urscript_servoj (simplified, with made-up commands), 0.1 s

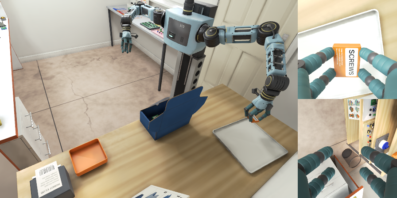R joints 86 100 -90 140 97 -53 -37, 380 -240 952, 35 45 -82, 18 83 53, 40, tips 19 -28 131, 19 28 131, -19 27 131, -19 -28 131. L joints 51 122 -81 90 111 -65 -67, 194 667 891, 0 0 -100, -84 54 0, 33, tips 19 24 130, 19 -26 131, -19 -25 131, -19 24 130. Torso joints 660. Base. Camera 1030 749 1513, -51 -55 -66, -76 64 5
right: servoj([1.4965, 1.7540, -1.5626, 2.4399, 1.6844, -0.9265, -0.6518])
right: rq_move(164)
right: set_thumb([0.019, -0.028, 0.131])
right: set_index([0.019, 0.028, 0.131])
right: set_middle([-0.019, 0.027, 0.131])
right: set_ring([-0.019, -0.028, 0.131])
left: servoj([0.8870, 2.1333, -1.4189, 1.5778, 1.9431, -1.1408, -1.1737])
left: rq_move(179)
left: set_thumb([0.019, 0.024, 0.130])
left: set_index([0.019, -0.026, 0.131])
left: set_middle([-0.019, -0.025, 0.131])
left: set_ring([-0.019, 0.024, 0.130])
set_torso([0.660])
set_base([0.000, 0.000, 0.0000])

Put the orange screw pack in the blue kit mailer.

right: servoj([1.4962, 1.7556, -1.5634, 2.4390, 1.6860, -0.9256, -0.6551])
right: set_middle([-0.019, 0.028, 0.131])
left: servoj([0.8641, 2.2057, -1.3889, 1.7710, 1.9115, -1.1062, -0.9935])
left: rq_move(212)
left: set_thumb([0.019, -0.001, 0.120])
left: set_index([0.019, 0.013, 0.111])
left: set_middle([-0.019, 0.014, 0.111])
left: set_ring([-0.019, -0.013, 0.111])
set_base([0.000, 0.000, -0.0001])
